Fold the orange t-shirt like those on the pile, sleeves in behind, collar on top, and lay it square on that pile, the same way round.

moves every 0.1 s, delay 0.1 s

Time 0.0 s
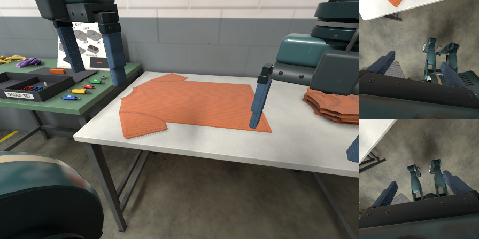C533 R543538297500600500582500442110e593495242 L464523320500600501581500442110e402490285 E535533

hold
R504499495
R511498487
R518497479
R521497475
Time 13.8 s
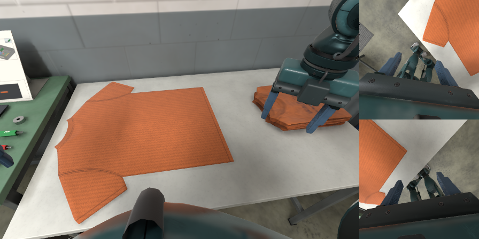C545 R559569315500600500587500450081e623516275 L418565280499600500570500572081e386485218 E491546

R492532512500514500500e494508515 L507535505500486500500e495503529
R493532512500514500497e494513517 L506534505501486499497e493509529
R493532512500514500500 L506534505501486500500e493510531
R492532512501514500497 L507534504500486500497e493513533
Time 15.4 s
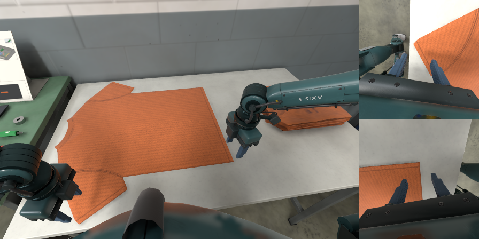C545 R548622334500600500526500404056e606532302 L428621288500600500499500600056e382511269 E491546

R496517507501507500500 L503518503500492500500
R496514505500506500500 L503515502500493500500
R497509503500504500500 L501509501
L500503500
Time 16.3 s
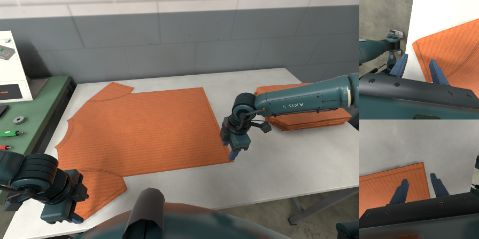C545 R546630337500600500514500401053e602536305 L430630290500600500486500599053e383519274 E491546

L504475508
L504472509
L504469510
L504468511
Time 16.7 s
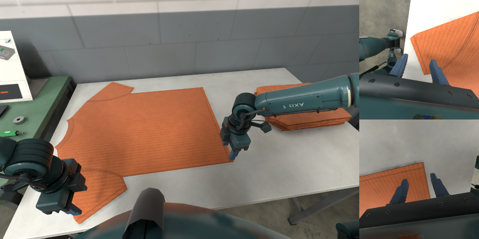C545 R546630337500600500514500401053e602536305 L431620293500600500486500599053e384511271 E491546

L504469511
L504470510
L503474509
L502480507
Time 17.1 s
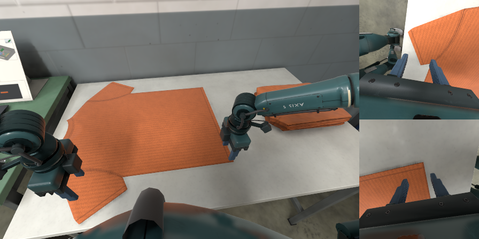C545 R546630337500600500514500401053e602536305 L433606297500600500486500599053e385503266 E491546

L501489504
hold
hold
hold
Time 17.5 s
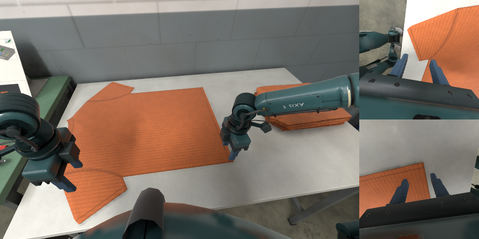C545 R546630337500600500514500401053e602536305 L434601299500600500486500599053e385501264 E491546

hold
L500500500
L499500500500499500500
L496499500501498500500
L491497501501498501500
L486496501501497502500
L482495501502495503500
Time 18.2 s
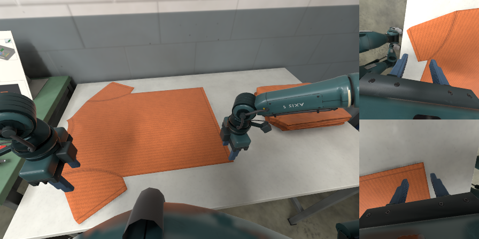C545 R546630337500600500514500401053e602536305 L432600299499600501484499599053e384501263 E491546

L478494500502494503500e494496483
L475493499502493503500e494495480
L472493498502492503500e492497477
L470492497502491503500e491499475
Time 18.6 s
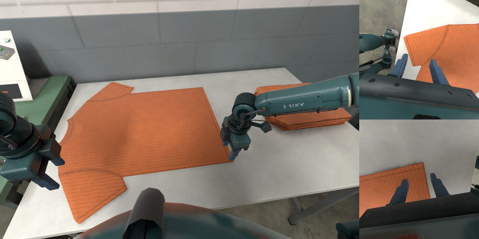C545 R546630337500600500514500401053e602536305 L422597299495600503475496597053e381499255 E491546

L469492495502490503500e490500472
L470493492502490502500e490503471
L471495490502490501500e490506469
L473497489502489501500e490509469
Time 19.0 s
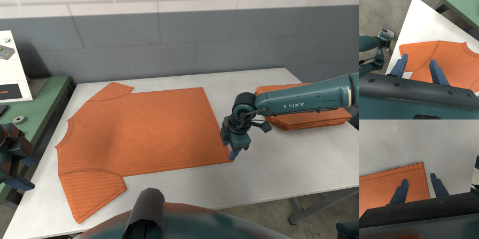C545 R546630337500600500514500401053e602536305 L409594297491599506462491592053e376500243 E491546

L476499487501489500500e490513470
L481502486501490498500e490517470
L486505487501492497500e491520473
L491507487500493496500e492524477
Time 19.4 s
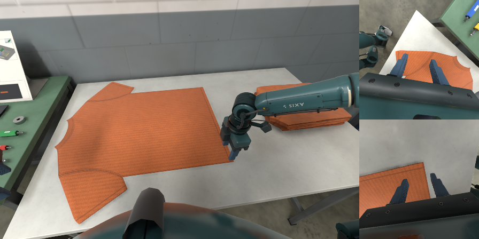C545 R546630337500600500514500401053e602536305 L398593292492599507447490584053e371506229 E491546

L497509489500494495500e492529480
L502512491500495494500e492532482
L508513493499497494500e493533489
L513513497499499494500e494535496
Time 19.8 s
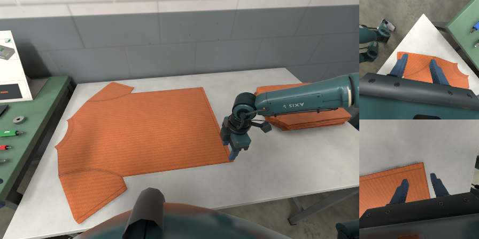C545 R546630337500600500514500401053e602536305 L396597287499600507439494579053e367518219 E491546

L518513500499501494500e494536499
L521513502499503494500e495535504
L524511504499505494500e497531509
L526509506499507495500e497530514
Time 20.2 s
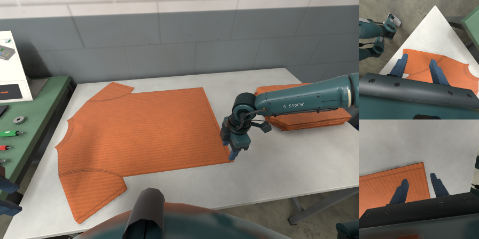C545 R546630337500600500514500401053e602536305 L404603286509599505439501580053e365533218 E491546

L526508507499508497500e498527518
L526506508500509498500e500520522
L525503508500510499500e501517523
L524502507500511500500e502515524
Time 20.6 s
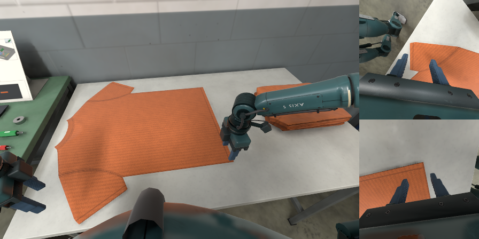C545 R546630337500600500514500401053e602536305 L415607289515599503450505586053e365544226 E491546

L522501507500511501500e503511526
L519499508500510502500e503506526
L516499507500510503500e504502526
L514499506501510504500e504502523
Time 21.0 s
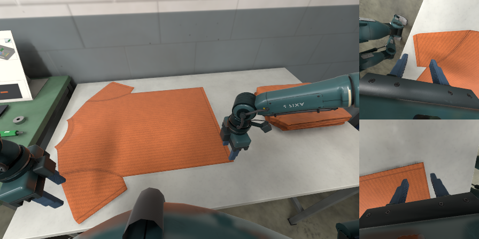C545 R546630337500600500514500401053e602536305 L424607292514599500464505593053e366549238 E491546

L511498505501509505500e505499523
L509497504500508504500e505496521
L507497505500507504500e504496518
L505498504501506504500e504498514
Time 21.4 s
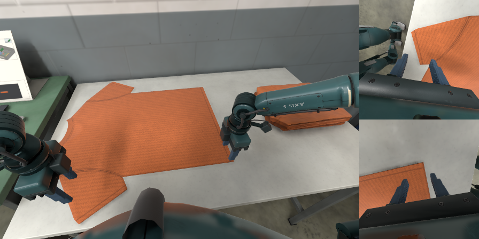C545 R546630337500600500514500401053e602536305 L430606295507600499477502597053e368549248 E491546

L503498503501505504500e503495512
L502498502500504503500
L502499502500502502500
L502500501500501501500
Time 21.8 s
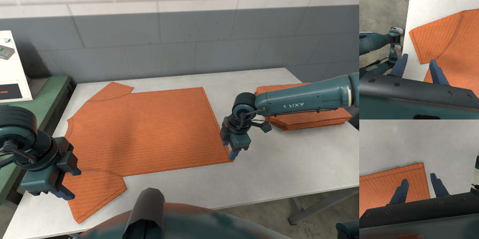C545 R546630337500600500514500401053e602536305 L431605296501600500485500599053e370547253 E491546

hold
hold
R501502500 L499506499
R501504500 L499512498
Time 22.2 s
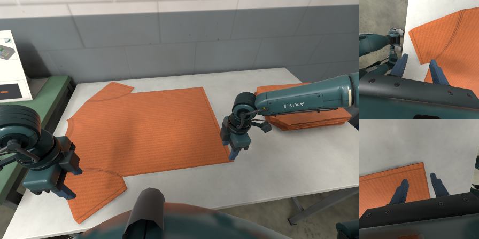C545 R546630337500600500514500401053e602536305 L432605296500600500486500599053e370547254 E491546

R500506500 L499516497
R500506501 L499519497
R500507501 L499522496
R500508501 L499523496
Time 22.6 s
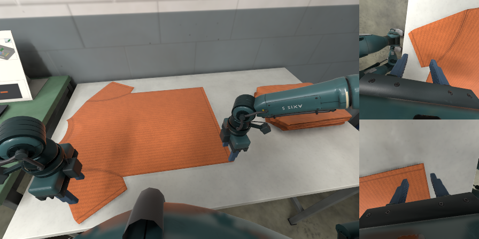C545 R546632337500600500514500401053e601537306 L431612295500600499486501599053e370550253 E491546

R500508501 L499524496
R500508501 L498525496
R500508501 L499525496e501506499
R500508501 L499525496e501505500
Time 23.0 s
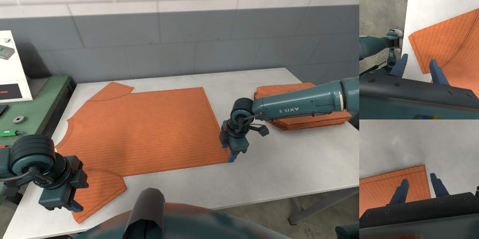C545 R546636337500600500514500401053e600539306 L430623294500600499485501599053e370553252 E491546

R501509501 L499524496
R501508501 L499523496
R500507501 L499521496
R500506501 L499520497501501500500
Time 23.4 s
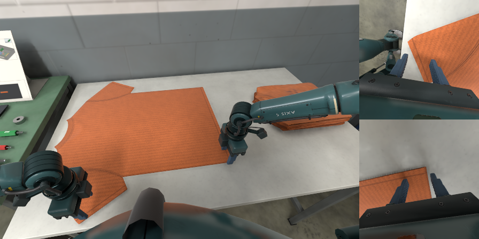C545 R546639338500600500514500401053e599541307 L430634292500600499485500599053e371556252 E491546

R500506501 L499517497
R500505501 L499514497
hold
L499504499
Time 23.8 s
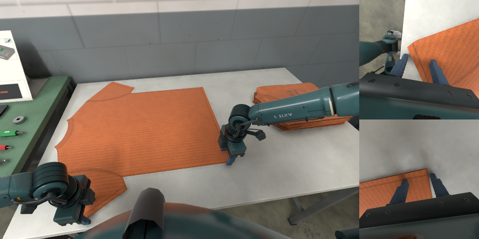C545 R546642338500600500514500401053e598543308 L430641291500600501486499599053e372559252 E491546

hold
hold
R500502500 L500503499
R500502500500500500495 L500502499498499500496
hold
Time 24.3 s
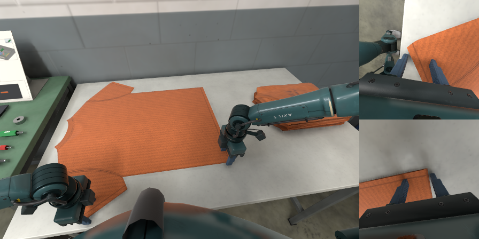C545 R546642338500600501514501401053e598543308 L429641291500600502486498599053e372559252 E491546

L499502499499500500500
L499502498499500500497
L500502499499500500490
hold
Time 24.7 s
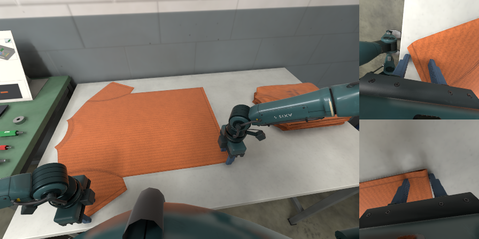C545 R546642338500600501514501401048e599543308 L429641291500600501486499599046e372559252 E491546

L500502498499500500509
hold
hold
hold
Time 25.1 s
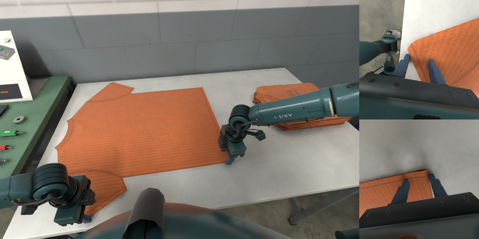C545 R546642338500600501514501401048e599543308 L430641291500600501486498599048e372559252 E491546

R500502500499500500494 L499502500499500500496
hold
hold
hold
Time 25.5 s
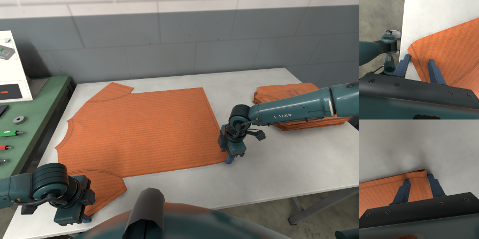C545 R546642339500600501514501401042e599543308 L429641291500600502486498599044e372559252 E491546

R500502498499500500496 L500502499499500500493
hold
hold
R501502499
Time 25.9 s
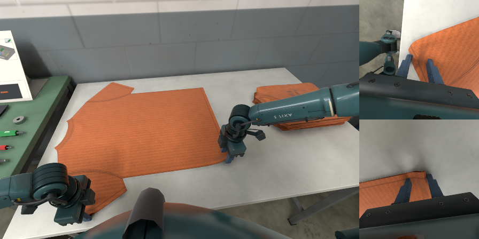C545 R546642338500600501514501401039e599543308 L429641291500600502486498599037e372559252 E491546

R501502499499500499495 L500502498498500500497
hold
hold
hold
R500502499499500500496 L500502499499500500494
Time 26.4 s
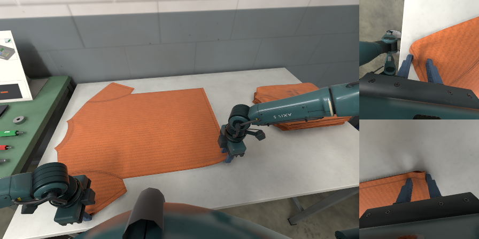C545 R546642338500600501514501401034e598543308 L430641291500600501486499599035e372559252 E491546

hold
hold
hold
R500502499500500500495 L500502498499500500496
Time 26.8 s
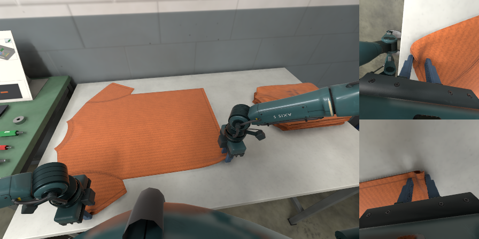C545 R546642338500600500514500401030e598543308 L429641291500600501486499599029e372559252 E491546

hold
hold
hold
R501502499499500500495 L499502499499499500495
hold
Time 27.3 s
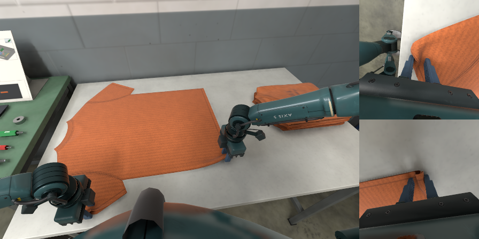C545 R546642339500600501514501401025e599543308 L430641291500600501486499599025e372559252 E491546

hold
hold
R500502499499500500496 L500502498499500500496
hold
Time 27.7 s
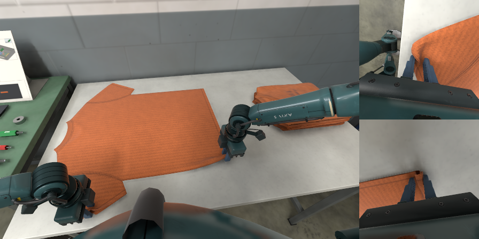C545 R546642338500600501515501401017e599543308 L429641291500600501486499599017e372559252 E491546

hold
R501502499500500499495 L499502499499500500495
Re497499502
R500502499499500500500
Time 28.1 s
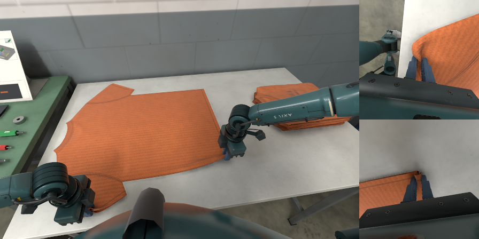C545 R546642338500600501515501401013e599543308 L429641291500600501486499599012e372559252 E491546

hold
hold
R500502499500500500496 L500502498499500500497
L500502498499500500505
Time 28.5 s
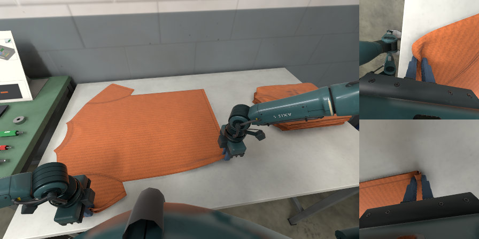C545 R546642338500600501515501401009e598542308 L429641291500600501486499599009e372559252 E491546

L500502499500500500490
R501502500499500500497 L499502499500500500497
L499502499499500500504
R500502500500500500503
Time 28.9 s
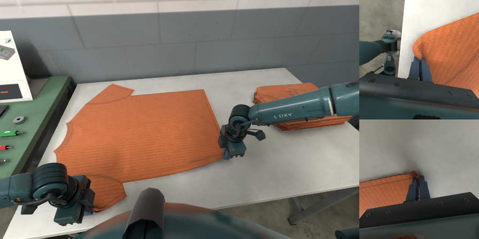C545 R546642338500600500515500401005e598542308 L429641291500600501486499599005e372559252 E491546

L500502499499500500497
R501502500500500500497
hold
hold
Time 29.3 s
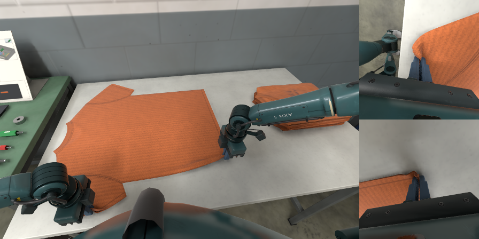C545 R546642338500600501515501401004e598542308 L430641291500600501486499599004e372559252 E491546

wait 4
R500500498 L500500498
R501497497 L500497497
R501494497 L500494496
R501493497 L500492496
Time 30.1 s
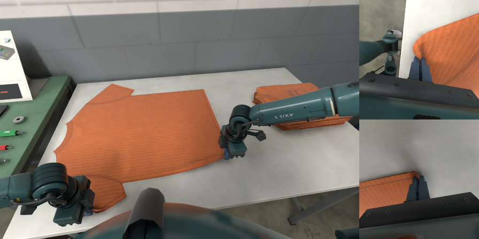C545 R546642338500600501515501401003e599542307 L430641290500600500486500599004e372559251 E491546

R500493497 L500493497
R500494497 L500494498
hold
L500499499
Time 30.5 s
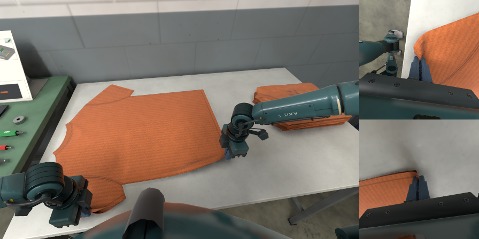C545 R547639336500600501515501401003e601540306 L430638289500600500486500599004e371558250 E491546

hold
hold
hold
R501500496 L501500496
R501500491 L502499492
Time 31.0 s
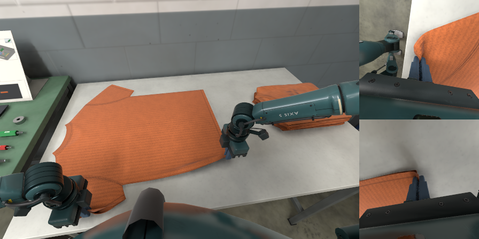C545 R547638336500600501515501401003e601540306 L430637289500600500486500599004e371558250 E491546

R502499488e507507494 L502499488
R503499487 L501499486
R503500485 L502499485
R502500483 L503499484
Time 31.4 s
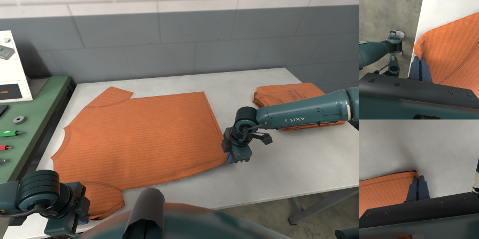C545 R547638331500600501515501401003e604542304 L430637283500600500486500599004e370557247 E491546

R502500483499500499500 L502498484
R503500484 L502498484
R503500485 L502499485
R502499485 L502499486
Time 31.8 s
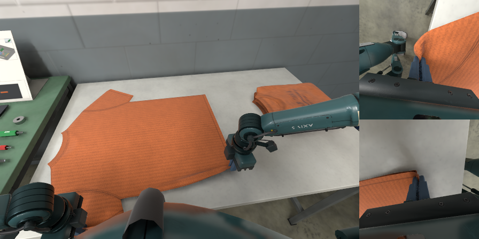C545 R548638323500600500515500401003e606542302 L431636276500600500486500599004e369557244 E491546

R502499487 L502499488
R502500490 L502499490
R501500495
R500500498 L500500498
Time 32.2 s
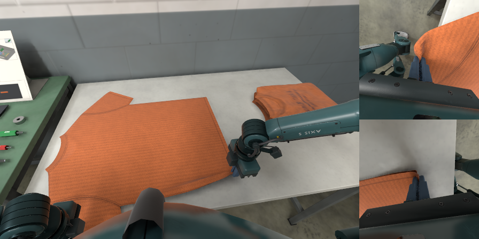C545 R549638318500600500515500401003e609542299 L432636272500600500486500599004e368557242 E491546

hold
hold
hold
B494500500
B481500500
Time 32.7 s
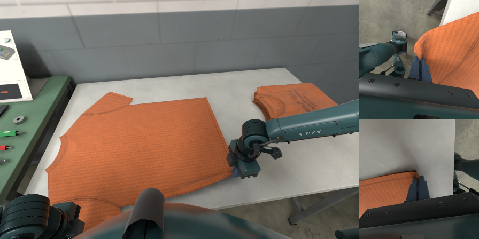C545 R549638318500600500515500401003e609542299 L432636271500600500486500599004e368556241 E491546

B466500500
B453500500
B446500500
B446500501
